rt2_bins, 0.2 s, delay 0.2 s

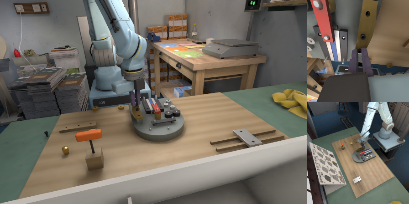R 458 103 77, 0 1 -100, 37 -93 -1, 8. Camera 1021 46 349, -88 19 -44, 23 97 -4

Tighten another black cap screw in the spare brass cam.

0 129 127 128 128 128 40 255
